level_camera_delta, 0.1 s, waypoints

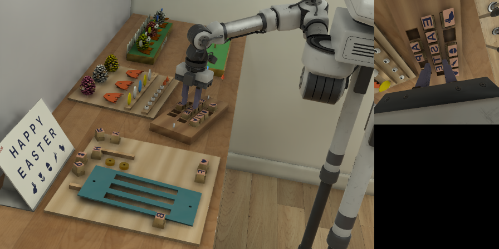R 111 788 1592, 0 100 0, 89 0 -45, 30. Base. Camera 1661, 6 48 88, 99 -13 0

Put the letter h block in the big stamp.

R455484450500500500500 B500500500
